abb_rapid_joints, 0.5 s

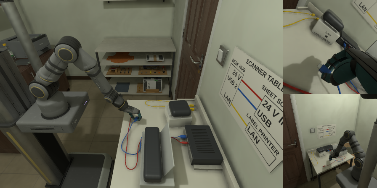R joints 5 37 14 125 32 -28 -18, 498 49 832, 11 7 -99, 97 -21 10, 12, tips 13 28 104, 19 52 105, 5 52 105. Torso joints 579. Base. Camera 573 -597 1494, -5 81 -59, 100 4 -2
MoveAbsJ [4.9,37.4,13.6,124.7,31.8,-28.2,-17.6], vmax, fine, tool0;
g_MoveTo 12.1;
Set_thumb [13.2,27.6,103.9];
Set_index [19.5,52.4,105.1];
Set_middle [4.7,52.2,104.7];
Set_torso [579.1];
Set_base [0.0,0.0,0.0];

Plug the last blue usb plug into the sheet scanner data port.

MoveAbsJ [6.4,35.1,12.1,127.8,36.3,-31.8,-14.2], vmax, fine, tool0;
g_MoveTo 0.0;
Set_thumb [15.0,46.0,97.0];
Set_index [19.0,43.5,102.2];
Set_middle [4.6,44.3,101.2];
